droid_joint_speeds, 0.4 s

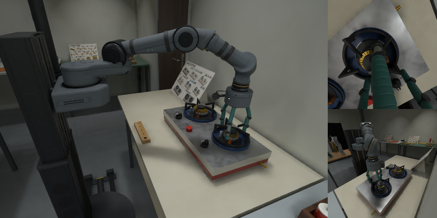R joints -1 34 70 50 -19 71 -59, 638 -274 142, 1 1 -100, 9 -100 -1, 96. Torso joints 878. Base. Camera 110 -789 588, 33 83 -45, 93 -37 1

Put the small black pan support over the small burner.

[0.01, -0.01, 0.04, -0.01, 0.01, -0.04, 0.01, 0.32, 0.000, 0.000, 0.000, 0.000]
